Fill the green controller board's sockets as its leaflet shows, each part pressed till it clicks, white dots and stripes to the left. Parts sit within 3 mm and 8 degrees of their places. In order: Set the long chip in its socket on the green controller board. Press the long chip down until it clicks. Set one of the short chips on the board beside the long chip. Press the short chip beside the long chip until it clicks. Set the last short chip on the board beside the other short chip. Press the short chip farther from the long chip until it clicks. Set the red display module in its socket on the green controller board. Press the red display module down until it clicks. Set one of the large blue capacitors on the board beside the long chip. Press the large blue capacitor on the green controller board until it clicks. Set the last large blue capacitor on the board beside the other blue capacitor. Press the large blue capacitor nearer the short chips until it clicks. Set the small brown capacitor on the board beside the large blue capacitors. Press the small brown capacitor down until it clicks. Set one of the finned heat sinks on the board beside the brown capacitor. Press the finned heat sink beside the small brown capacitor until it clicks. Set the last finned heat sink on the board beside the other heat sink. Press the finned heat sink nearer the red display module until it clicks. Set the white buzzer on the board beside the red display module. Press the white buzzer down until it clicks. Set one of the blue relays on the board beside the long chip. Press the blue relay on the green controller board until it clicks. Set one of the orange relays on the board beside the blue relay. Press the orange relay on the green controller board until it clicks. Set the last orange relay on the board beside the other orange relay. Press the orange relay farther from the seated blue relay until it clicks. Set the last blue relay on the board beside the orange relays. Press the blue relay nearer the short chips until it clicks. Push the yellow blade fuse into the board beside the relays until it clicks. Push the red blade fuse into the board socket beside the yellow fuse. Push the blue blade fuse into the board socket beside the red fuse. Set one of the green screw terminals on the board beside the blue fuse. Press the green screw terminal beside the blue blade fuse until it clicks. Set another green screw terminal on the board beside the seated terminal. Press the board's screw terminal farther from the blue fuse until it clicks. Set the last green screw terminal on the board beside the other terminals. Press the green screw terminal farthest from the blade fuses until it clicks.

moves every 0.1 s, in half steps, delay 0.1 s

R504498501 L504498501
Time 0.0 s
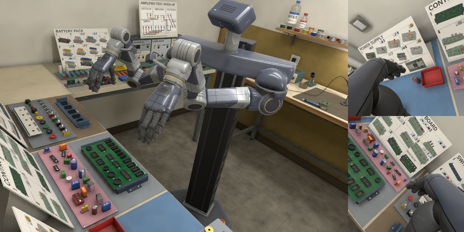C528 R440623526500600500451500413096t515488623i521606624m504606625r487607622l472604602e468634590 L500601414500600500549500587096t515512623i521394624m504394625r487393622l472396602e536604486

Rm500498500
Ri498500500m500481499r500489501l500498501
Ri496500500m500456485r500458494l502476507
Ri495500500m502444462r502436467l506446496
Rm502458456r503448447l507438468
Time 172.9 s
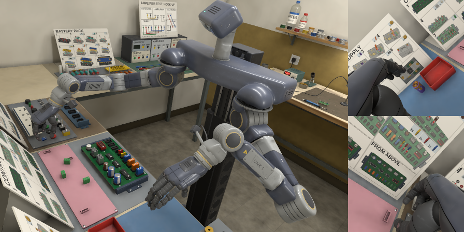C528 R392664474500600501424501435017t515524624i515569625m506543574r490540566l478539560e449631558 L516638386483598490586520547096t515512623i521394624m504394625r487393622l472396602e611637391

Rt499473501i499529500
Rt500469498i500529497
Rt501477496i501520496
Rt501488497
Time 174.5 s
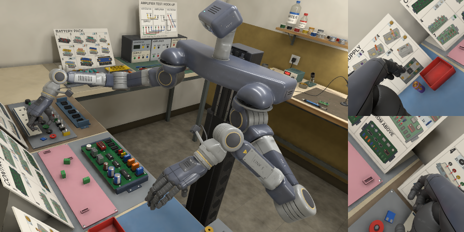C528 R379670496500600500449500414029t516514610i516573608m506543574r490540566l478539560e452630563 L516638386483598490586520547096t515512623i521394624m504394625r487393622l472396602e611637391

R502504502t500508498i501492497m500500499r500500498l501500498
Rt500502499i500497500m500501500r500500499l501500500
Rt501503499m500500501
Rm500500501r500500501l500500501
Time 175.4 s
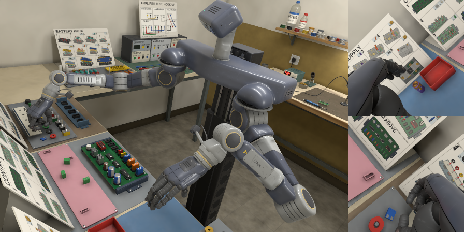C528 R379671496500600500450500413011t517528605i518563606m506544573r490540565l479539559e453632563 L516638386483598490586520547096t515512623i521394624m504394625r487393622l472396602e611637391

Rm500500501
R502498498
hold
hold
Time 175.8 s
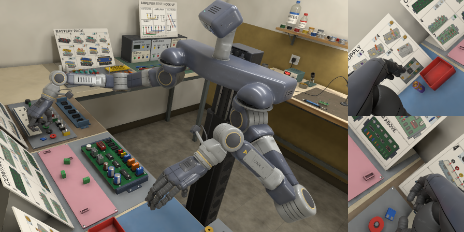C528 R379671496500600500450500413017t517525606i517570608m506543574r490540566l479539560e453632563 L516638386483598490586520547096t515512623i521394624m504394625r487393622l472396602e611637391

hold
R504520501
R504542501500498500500t500501500i500499500
R504548501
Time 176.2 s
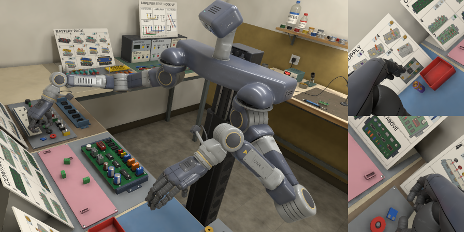C528 R379674496500600500450500413017t517524606i517570608m506543574r490540566l479539560e453632563 L516638386483598490586520547096t515512623i521394624m504394625r487393622l472396602e611637391

R504540501
R504532501
R502520500
R502512500
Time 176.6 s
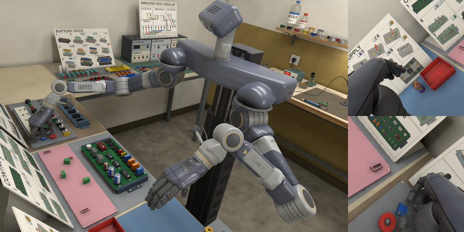C528 R379683496500600500451500413016t517525606i517569608m506543574r490540566l479539560e455637561 L516638386483598490586520547096t515512623i521394624m504394625r487393622l472396602e611637391

R502506500500500500500
R498502498
R497498495
R494498491t500499500
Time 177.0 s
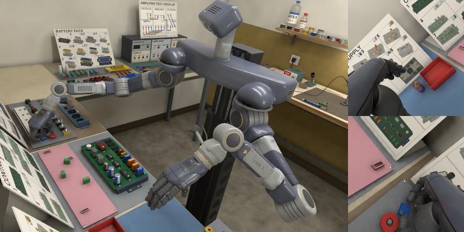C528 R379684496500600500451500413016t517525606i517569608m506543574r490540566l479539560e455638560 L516638386483598490586520547096t515512623i521394624m504394625r487393622l472396602e611637391

R492498488
R492498488
R494500489
R496502491e490492492
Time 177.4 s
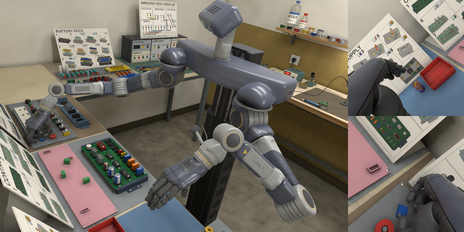C528 R377684493500600500451500413017t517525606i517569608m506543574r490540566l479539560e453637558 L516638386483598490586520547096t515512623i521394624m504394625r487393622l472396602e611637391

R497502495
R498502498
Rt500500501
R502502500
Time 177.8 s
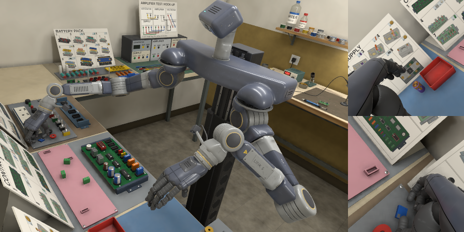C528 R376685492500600500451500413017t517525606i517569608m506543574r490540566l479539560e452636557 L516638386483598490586520547096t515512623i521394624m504394625r487393622l472396602e611637391

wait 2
R502498500
R504492501500498500500
R505490503500494500500t500500501
R509492508500488500500
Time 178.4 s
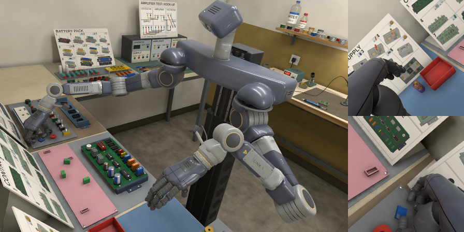C528 R376684492500600500452500412017t517525607i517569608m506543574r490540566l479539560e452636557 L516638386483598490586519547096t515512623i521394624m504394625r487393622l472396602e611637391

R510496508498486500500
R510500508498486500500t500500499
R507506506500492500500
R503508503
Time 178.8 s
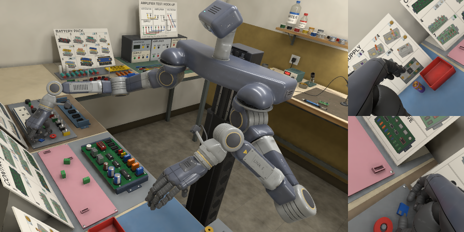C528 R378684493500600499461500408016t517525607i517569608m506543574r490540566l479539560e452636557 L516638386483598490586520547096t515512623i521394624m504394625r487393622l472396602e611637391

R502508500
R502506500
hold
R502500500
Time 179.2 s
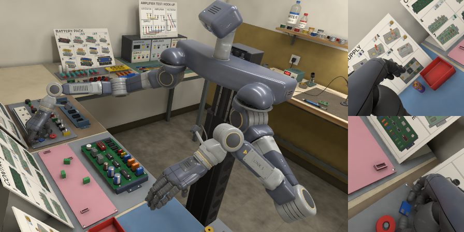C528 R378685493500600500461500408016t517525606i517569608m506543574r490540566l479539560e452636557 L516638386483598490586520547096t515512623i521394624m504394625r487393622l472396602e611637391

Rt500504500i500496500
Ri500495500
hold
Rt501503500i501495500
Ri500495500
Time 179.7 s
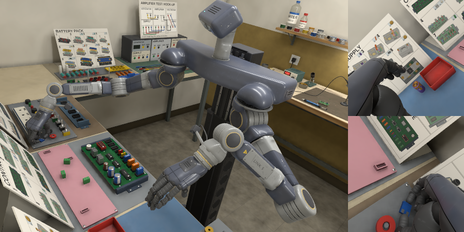C528 R378685493500600500461500408012t517528606i517565608m506543574r490540566l479539560e452636557 L516638386483598490586520547096t515512623i521394624m504394625r487393622l472396602e611637391

Rt500502500
Rt499499499i500499499
Rt500502499i501498498m500500497r500500497l501500497
hold
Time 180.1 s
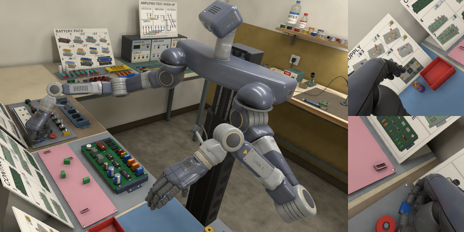C528 R378685493500600500461500408009t517529606i518562608m506543574r490540566l479539560e452636557 L516638386483598490586520547096t515512623i521394624m504394625r487393622l472396602e611637391

Rt501504499i501496499m500500497r500500497
Rm500500497r500500497l501500497
Rm500500497
Rt500502499m500500497r500500497
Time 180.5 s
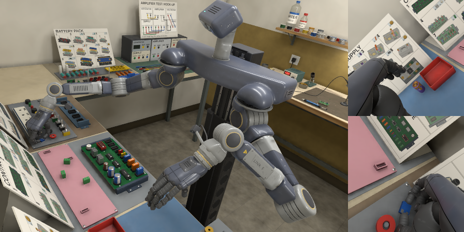C528 R378685494500600500461500408008t518530606i518563608m506544571r490540562l479539556e452636557 L516638386483598490586520547096t515512623i521394624m504394625r487393622l472396602e611637391

Rm500500497r500501497l500501498
hold
R502494500m500500497
R502486500m500501498r499501499l500501499
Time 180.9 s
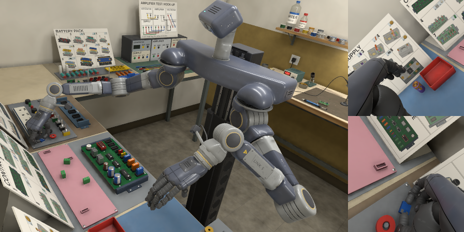C528 R378685494500600500461500408008t518530606i518563608m506544567r490540559l479540554e452636557 L516638386483598490586520547096t515512623i521394624m504394625r487393622l472396602e611637391

R502478500
R502474500
R502468502r500501499
R502466502
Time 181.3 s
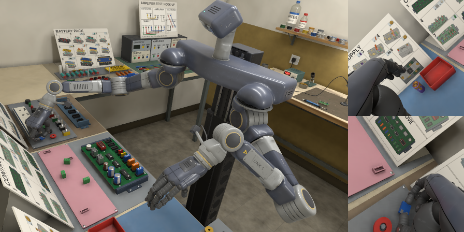C528 R378682493500600500461500408009t518530607i518563608m506544565r490541558l479541553e452635557 L516638386483598490586519547096t515512623i521394624m504394625r487393622l472396602e611637391

R502478500
hold
hold
R509480498500496500500e497486505
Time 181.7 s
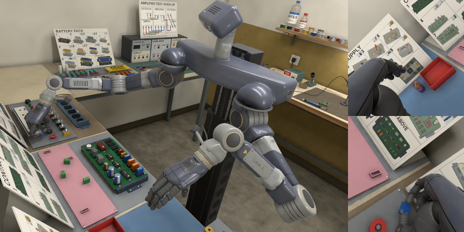C528 R378677494500600500461500408009t518530607i518563608m506544565r490542558l479541552e451634558 L516638386483598490586520547096t515512623i521394624m504394625r487393622l472396602e611637391

R522464494500490500500
R552466485500476500500
R583476473502460500500
R603484467502450500500e508508510
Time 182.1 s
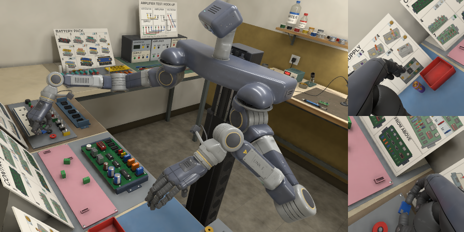C528 R383672492500600500469500405009t518530607i518563608m506544565r490542558l479541552e451632560 L516638386483598490586520547096t515512623i521394624m504394625r487393622l472396602e611637391

R612490462502444498500e507508506
R615494461502442498500e506510499
R615496461500442500500e503510495
R617498461500442498500e500510490
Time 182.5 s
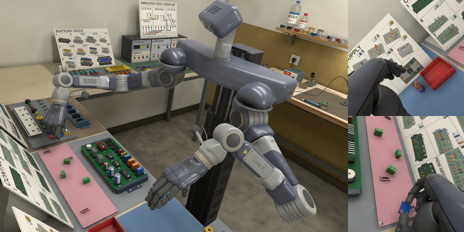C528 R406669484499600502509502400009t518530607i518563608m506544565r490542558l479541552e454634562 L516638386483598490586520547096t515512623i521394624m504394625r487393622l472396602e611637391

R614500463502444498500e495510483
R608504464502448500500e494510480
R597506467500452500500e492508478
R574510477500464498500
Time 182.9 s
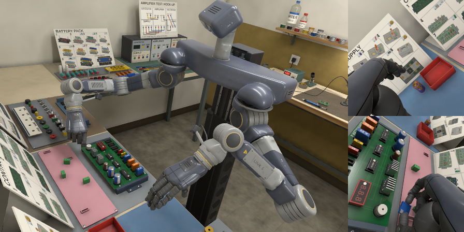C528 R430670476498600502548503413009t518530607i518563608m506545565r490542558l479541552e453636560 L516638386483598490586520547096t515512623i521394624m504394625r487393622l472396602e611637391

R548510486500476498500
R524506493500488500500
hold
hold
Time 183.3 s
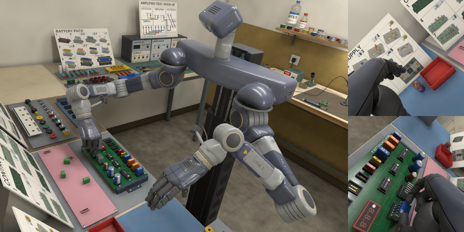C528 R441672472498600502565503424009t518530607i518563608m506545565r490542558l479541552e453638556 L516638386483598490586520547096t515512623i521394624m504394625r487393622l472396602e611637391

R502500502
hold
R500504502
R498508502
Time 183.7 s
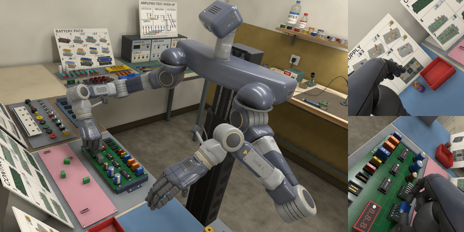C528 R442672472497600502565503424009t518530607i518563608m506545565r490542558l479541552e453638556 L516638386483598490586520547096t515512623i521394624m504394625r487393622l472396602e611637391

R500508500
R502504500i500496498
Rt500501500i500499500
Rt500499500i500501500
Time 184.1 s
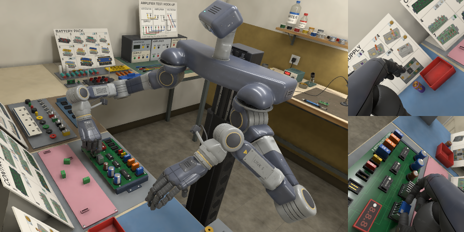C528 R441673472497600502565503424009t518530606i518563608m506545565r490542558l479541552e453638556 L516638386483598490586520547096t515512623i521394624m504394625r487393622l472396602e611637391

Rt500497500i500502500
Rt500496501i500504500
Rt500495501i500505500
Rt499496500i499508500m500499504r500499504l500498502
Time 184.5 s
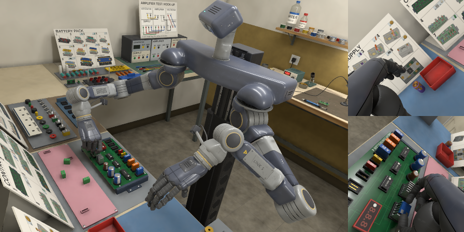C528 R441673472498600502565503424013t518527607i518565608m506545565r490542558l479541552e453638556 L516638386483598490586520547096t515512623i521394624m504394625r487393622l472396602e611637391

Ri499504500m500500506l501498503
Rm500499507l500499505
Rm500500505r500500502l500500504
Rm500500503r500500502l500500503
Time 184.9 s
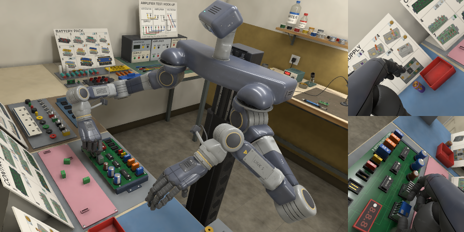C528 R441673472498600502565503424019t517524607i517570608m506544570r490541561l479539555e453639556 L516638386483598490586520547096t515512623i521394624m504394625r487393622l472396602e611637391

Rm500500502r500500502
Rr500500502l501500502
R502492502r500500502
R502482500r500500502
R502472500500510500500
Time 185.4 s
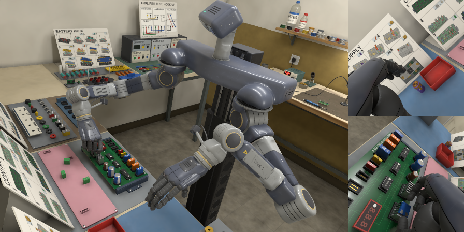C528 R441672472498600502565503424018t517524606i517570608m506543574r490541565l479539560e453638556 L516638386483598490586520547096t515512623i521394624m504394625r487393622l472396602e611637391

R502464500500522500500r500499501
R500460502500526500500
R500462502500524500500e499486514
R502478502500516500500e498488510
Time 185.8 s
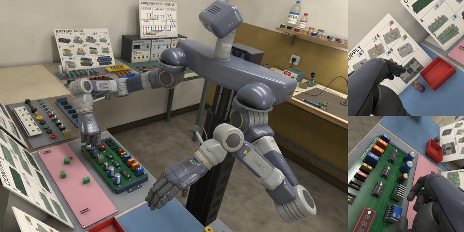C528 R441666472498600502555503416018t517524606i517570608m506543574r490540566l479539560e453637558 L516638386483598490586520547096t515512623i521394624m504394625r487393622l472396602e611637391

hold
R502498500
hold
hold
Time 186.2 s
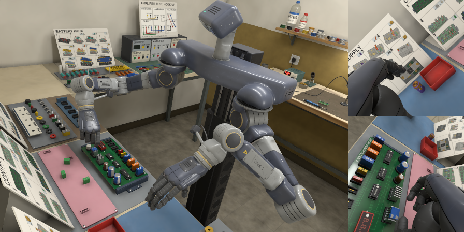C528 R441663472498600503548503413018t517524606i517570608m506543574r490540566l479539560e453635559 L516638386483598490586520547096t515512623i521394624m504394625r487393622l472396602e611637391

Rt501498504i499503506
Rt501489513i498514514
Rt500476517i498527516
Rt498469512i499530509
Rt499476505
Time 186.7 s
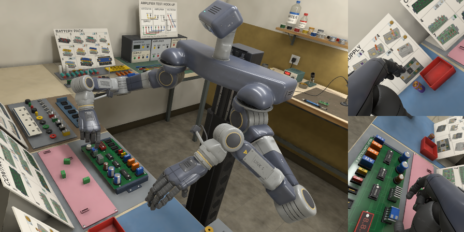C528 R441663472498600503549503413037t518513619i515585622m506543574r490540566l479539560e453635559 L516638386483598490586520547096t515512623i521394624m504394625r487393622l472396602e611637391

Rt498488500i501508499
Rt499495499
hold
R502500502500502502500t500505501i500496501
R502500502496510507500t500512501i500489501
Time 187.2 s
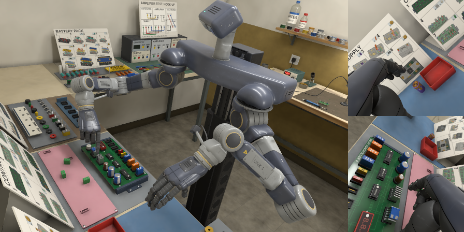C528 R441663472498600503549503413071t515489623i515605624m506543574r490540566l479539560e453635559 L516638386483598490586520547096t515512623i521394624m504394625r487393622l472396602e611637391

R506500501493522513500i500488501
R508500502491534523500t499512500i499487500
R508500502490542529500t499511500i499487500
R510500500491548533500t500512500i500487500
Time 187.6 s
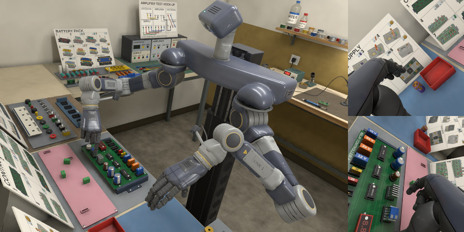C528 R442663472488599500534504406052t515501624i515592625m506543574r490540566l479539560e457638564 L516638386483598490586519547096t515512623i521394624m504394625r487393622l472396602e611637391

R511502498494552536500t500512500i500487500
R509502496496552538500t500511500i500488500
R508502493500550539500t500510500i500489500
R508504493506552538500t500509500i500495500
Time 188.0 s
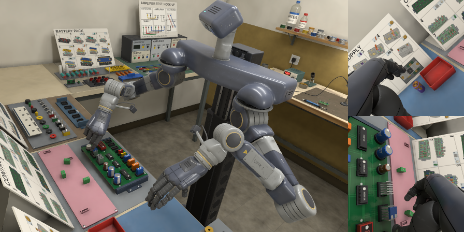C528 R443663472463593504496503400029t515515625i515576625m506543574r490540566l479539560e464645566 L516638386483598490586520547096t515512623i521394624m504394625r487393622l472396602e611637391

R505504495509554537500t500504500
R503502495511552537500t501502499i501495499m500500499r500500499l500500499
R501504494515552536500t500502500i500498500m500500501r500501500l500499500
R501504494515544528500t500503500i500498500m499500500l500500499
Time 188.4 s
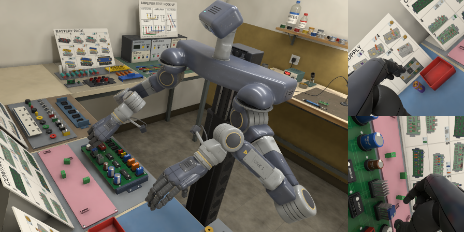C528 R443664471447582523463502407019t515523625i515571625m506543574r490540566l479539560e459650550 L516638386483598490586520547096t515512623i521394624m504394625r487393622l472396602e611637391

R503504495514532521500t500507499i500495499m500500498r500501498l500500498e499514420
R501502494513528517500t500501500i500499500m500501500r500500501l500501500e547552434
R501504496511528515500i500501500m500500501r500499501l500500501e594584442
R502510498513528515500e605578449
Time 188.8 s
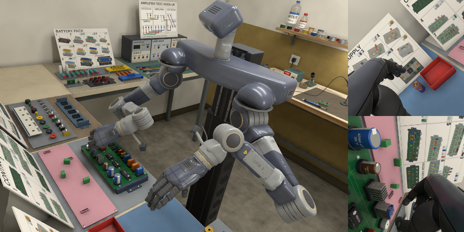C528 R443664470443566549435500424012t515528624i516566625m506543572r490541565l479539558e461656532 L516638386483598490586519547096t515512623i521394624m504394625r487393622l472396602e611637391

R502512502514522513500e575548463
Re534520483
hold
hold
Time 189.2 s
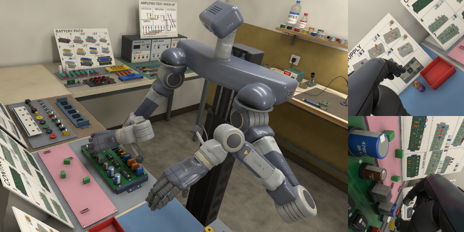C528 R444666470447558562424500435015t515526624i516568625m506543574r490540566l479539560e477667524 L516638385483598490586520547096t515512623i521394624m504394625r487393622l472396602e611637391

R500498502500500500500
hold
hold
hold
